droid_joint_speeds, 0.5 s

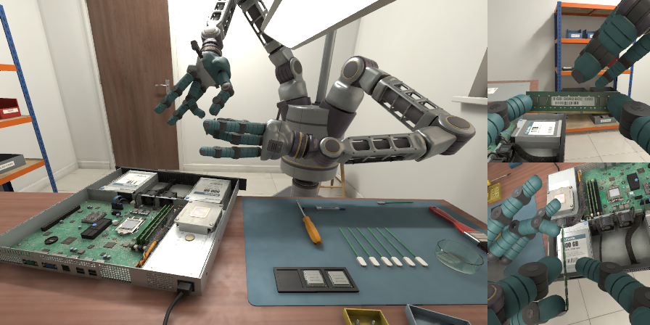R joints 5 29 10 112 53 12 12, 791 -15 261, 50 53 -68, 49 -83 -28, 16, tips 0 -23 232, 37 163 208, 0 21 234, -37 165 206. L joints 70 95 71 106 19 19 -44, 789 41 214, 57 -81 16, -82 -57 1, 97, tips 0 65 232, 37 -146 221, 0 -60 234, -37 -146 221. Torso joints 33. Camera 1247 565 358, -70 -62 -36, -68 73 4

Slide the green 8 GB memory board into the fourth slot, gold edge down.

[0.07, 0.04, 0.09, 0.02, 0.05, -0.07, -0.07, 0.94, 0.000, 0.006, -0.002, 0.000, 0.000, 0.000, 0.000, -0.004, -0.001, 0.000, -0.005, 0.004, 0.00, 0.00, 0.00, 0.00, 0.00, 0.00, 0.00, 0.59, 0.000, 0.000, 0.000, 0.000, 0.000, 0.000, 0.000, 0.000, 0.000, 0.000, 0.000, 0.000, 0.000]
